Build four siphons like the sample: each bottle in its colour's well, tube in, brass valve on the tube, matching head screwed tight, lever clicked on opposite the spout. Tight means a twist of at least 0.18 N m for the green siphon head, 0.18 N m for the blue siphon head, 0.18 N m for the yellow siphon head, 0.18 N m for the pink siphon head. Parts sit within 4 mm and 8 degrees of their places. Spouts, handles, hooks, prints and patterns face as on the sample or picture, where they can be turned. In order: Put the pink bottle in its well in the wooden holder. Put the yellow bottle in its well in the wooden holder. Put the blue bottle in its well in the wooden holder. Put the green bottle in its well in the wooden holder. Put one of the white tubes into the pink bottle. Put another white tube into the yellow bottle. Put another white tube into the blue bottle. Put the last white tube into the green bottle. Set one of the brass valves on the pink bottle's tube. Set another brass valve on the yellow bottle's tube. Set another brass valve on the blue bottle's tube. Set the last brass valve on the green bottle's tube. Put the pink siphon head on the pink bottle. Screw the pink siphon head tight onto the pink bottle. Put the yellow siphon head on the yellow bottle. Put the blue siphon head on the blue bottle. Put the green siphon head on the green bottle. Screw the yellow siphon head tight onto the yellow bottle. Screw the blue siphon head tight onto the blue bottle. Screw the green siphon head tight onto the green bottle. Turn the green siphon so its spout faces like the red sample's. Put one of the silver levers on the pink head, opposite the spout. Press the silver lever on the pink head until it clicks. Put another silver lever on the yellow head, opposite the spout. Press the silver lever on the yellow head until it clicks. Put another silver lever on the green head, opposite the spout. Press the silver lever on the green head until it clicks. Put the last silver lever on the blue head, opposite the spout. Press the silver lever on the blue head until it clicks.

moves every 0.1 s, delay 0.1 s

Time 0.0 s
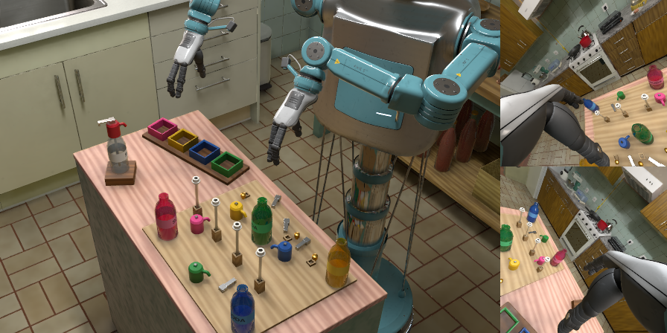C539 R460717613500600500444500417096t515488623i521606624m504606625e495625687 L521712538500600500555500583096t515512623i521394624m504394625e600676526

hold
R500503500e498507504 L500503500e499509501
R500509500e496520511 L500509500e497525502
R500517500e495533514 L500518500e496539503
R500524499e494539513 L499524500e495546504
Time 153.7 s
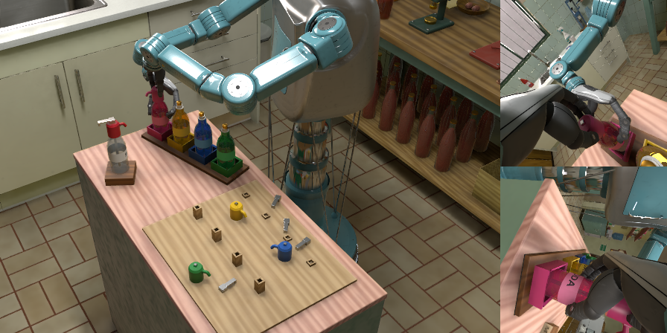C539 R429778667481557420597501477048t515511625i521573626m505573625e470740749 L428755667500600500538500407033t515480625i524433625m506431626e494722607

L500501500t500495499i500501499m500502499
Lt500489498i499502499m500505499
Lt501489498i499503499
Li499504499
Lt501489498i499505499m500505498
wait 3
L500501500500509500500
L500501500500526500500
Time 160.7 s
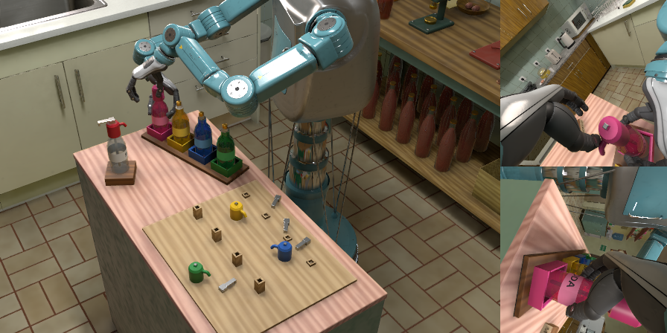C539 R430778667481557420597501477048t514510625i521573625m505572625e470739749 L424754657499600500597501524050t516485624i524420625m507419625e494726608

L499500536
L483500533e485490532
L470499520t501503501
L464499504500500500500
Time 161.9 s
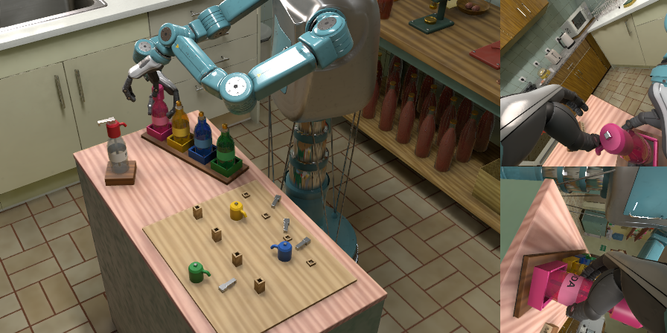C539 R430778667481558420597501477048t514510625i521573625m505572625e470739749 L419754656500600500597500524050t517485625i524420625m507419625e494724609

L512500534
L495500537t499503499
L479500529
L468500516t501502500
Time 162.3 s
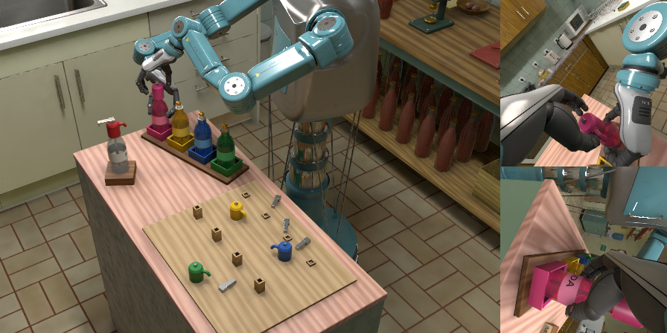C539 R429777667481557420597501477048t516510624i522573625m505572625e470739749 L427754668500600500597500524051t514485624i524420625m507419625e491726616

L465500498t501500500
L468499482
L482499470
L496500466e506498475
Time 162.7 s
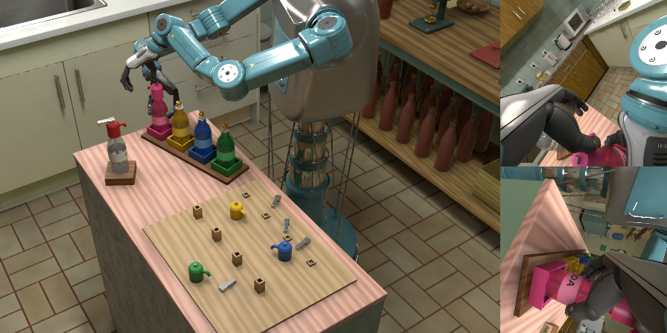C539 R429777667481557420597501477047t516510624i522573625m505572625e470739749 L414754669501600500597499524052t515487624i524420625m507419625e488721624

L506500473
L510500483
L507500493
L503498498
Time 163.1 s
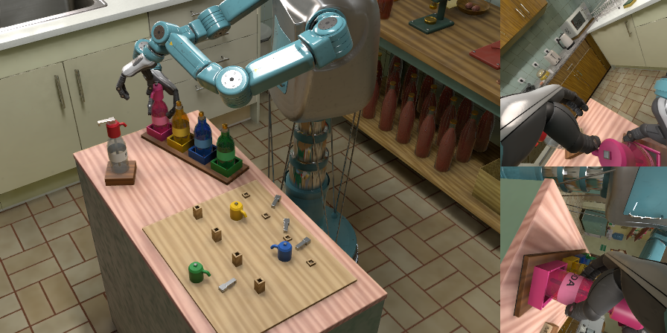C539 R429777667481557420597501477048t516510624i522573625m505572625e470739749 L415754658500600500597500524052t515487624i524420625m507419625e490722614

L503487502500503500500
L507476505500507500500t500497500i500503500m500503500
L515476510500508500500i500502500m500502500
L521486514500508499500t500493500i500503500m500504499
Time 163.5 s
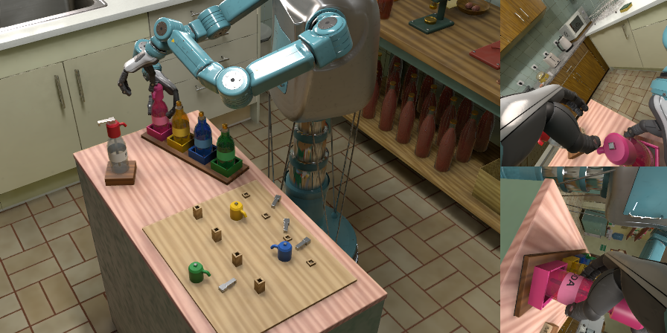C539 R429777667481557420597501477047t516510624i522573625m505572625e470739749 L417748659500600500598500519051t515486624i524420625m507420625e491720612

L523499516500508499500t500499500i500501500m500501500
L522511515500508500500t500496500i500503500m500503500
L515521510500507500500i500504500m500504500
L506525505500506500500t500496500i500505500m500505500
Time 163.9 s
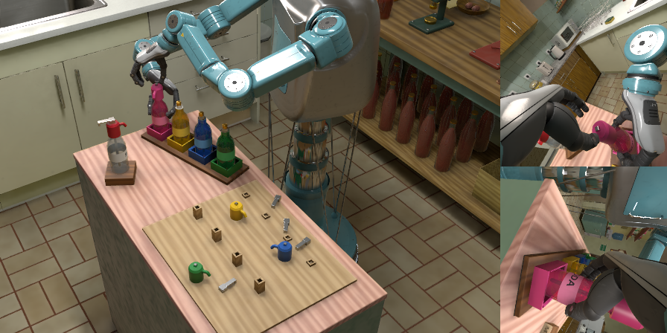C539 R429777667481557420597501477047t516510624i522573625m505572625e470739749 L426747665500600500600500507044t515482624i524423625m507423625e492722610

L501518501t500497500i500505500m500505500
Lt500497500i500505500m500504500
L500500500t500497500i500505500m500505500
Lt500502500i500505500m500505500
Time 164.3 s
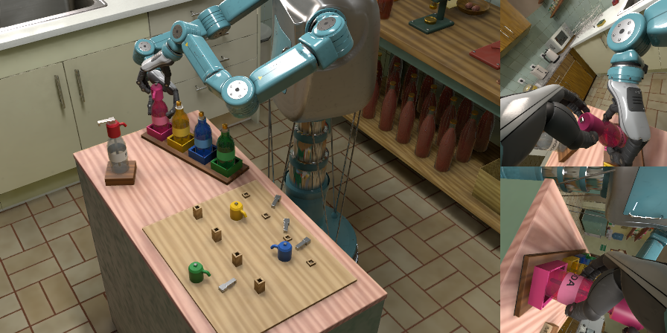C539 R429777667481557420597501477048t516510624i522573625m505572625e470739749 L428754666500600500600500502034t515478624i524429625m507429625e494726609

Li501500500m500505500
Lt500496500i500501500m500500499
Lt501490498i499502499m500500499
Rt502529495 Li499503499
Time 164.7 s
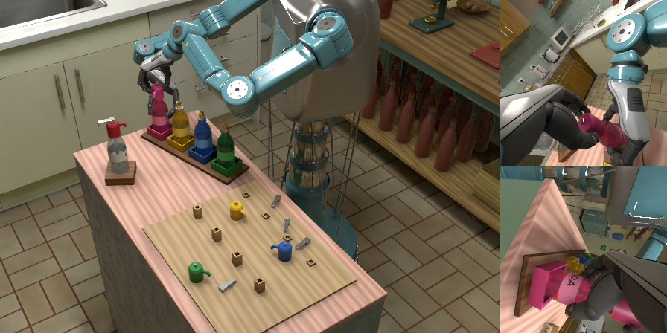C539 R429778667481557420597501477047t516510624i522573625m505572625e470739749 L428754666500600500600500502033t515480624i524432625m507433625e494726609

L500500500500499500500t500494499
L500500500500493500500m500503499
L500500500500487500500
L500498500500489500500t500494499i500504499
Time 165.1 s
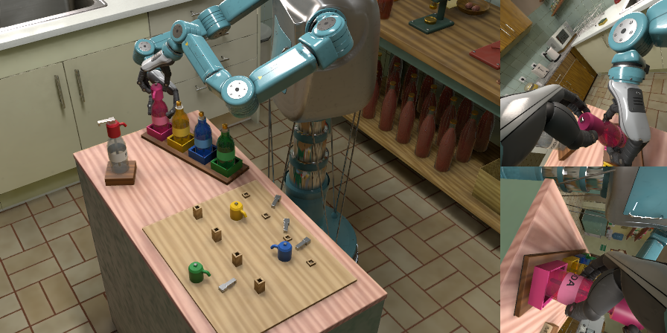C539 R429777667481557420597501477048t516510624i522573625m505572625e470739749 L428754666500600500600500504031t515477624i524431625m507431625e494726610

L500496500t501493499
L499494499m500503499e497494499
L500495500500502500500
L500497500500511500500t501493499
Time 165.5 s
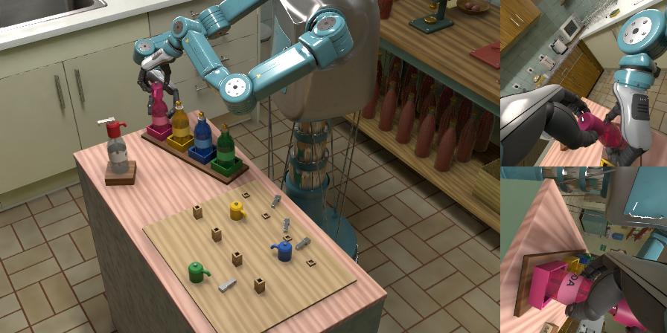C539 R429778667481557420597501477048t516510624i522573625m505572625e470739749 L428752666500600500599500516031t515477624i524432625m507431625e493725612

L500498501500518500500t501492499
L500499500500514500500i499504499m500504499
hold
L500503500i499505499
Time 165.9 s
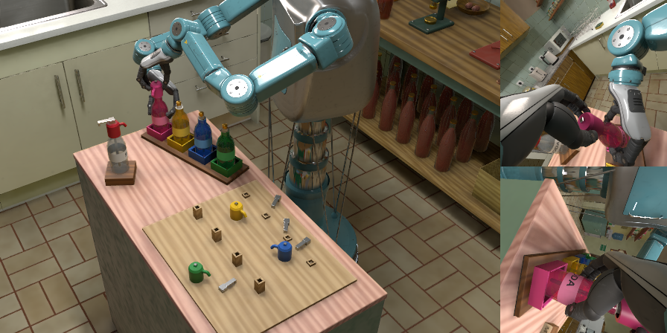C539 R429778667481557420597501477048t516510624i522573625m505572625e470739749 L428751666500600500600500498030t515477624i524432625m507431625e494724609

L500505500t500491498
L500505500
L500504500
L500503500t501491498
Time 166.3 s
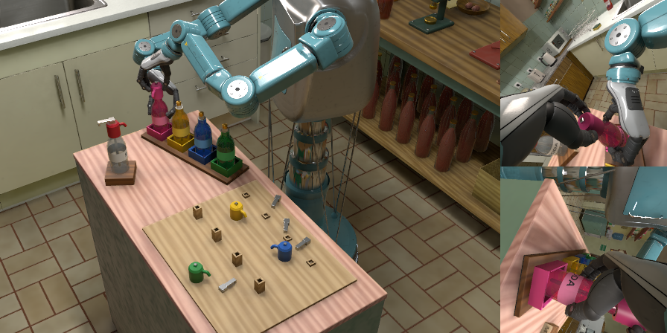C539 R429778667481557420597501477048t516510624i522573625m505572625e470739749 L428753666500600500600500497030t515477624i524432625m507431625e494725608

L500503500t501493499i500504500
L500502500500501500500t500498500i500501500m500501500
L500500500500502500500t500501500i500499500m500499500
L500501500500501500500t500501500i500498500m500498500
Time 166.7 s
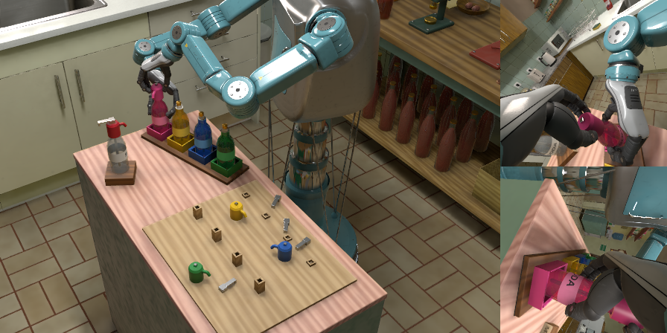C539 R429777667481557420597501477048t516510624i522573625m505572625e470739749 L428754666500600500600500496031t515477624i524432625m507431625e494726608

R500500500 L499501500500499500500t500502500i500498500m500498500
Lt500502500i500497500m500497500
L500498500500498500500t500506500i500494500m500494500
L500487499500495500500t500508500i500491500m500491500
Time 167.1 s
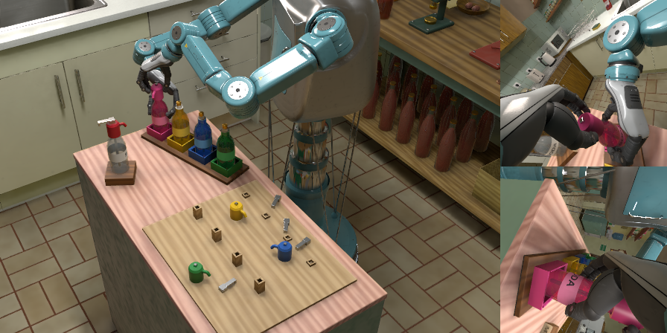C539 R429777667481557420597501477048t516510624i522573625m505572625e470739749 L428754666500600500600500496036t515480624i524429625m507429625e494726608

L499477497500491500500t500506500
L498477494500490500500
L496484489500491500500
L495498484500491500500
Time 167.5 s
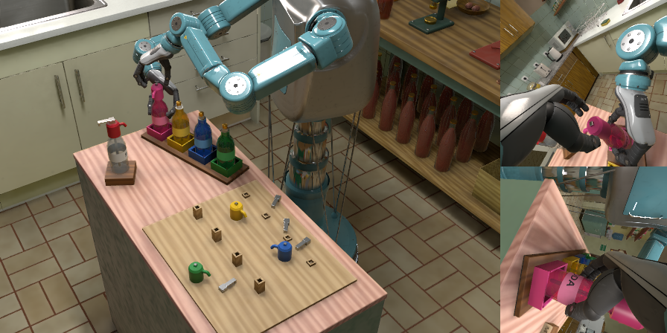C539 R429777667481557420597501477048t516510624i522573625m505572625e470739749 L427748665500600500600500505051t515486624i524421625m507420625e492722610

L494512482500490500500
L496521486500491500500
L498522492500493500500e504507498
L499514496
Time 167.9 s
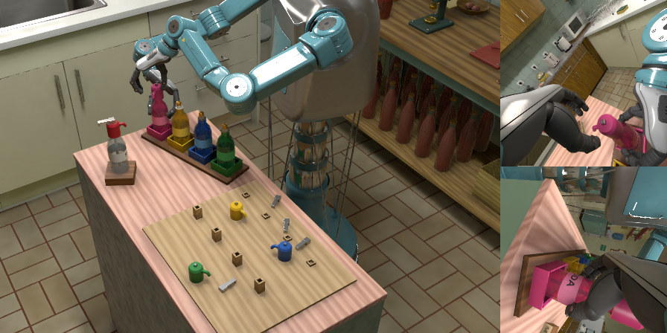C539 R429777667481557420597501477048t516510624i522573625m505572625e470739749 L425750658500600500598500521052t515487624i524420625m507420625e493724609

L499506499
hold
hold
L494498498
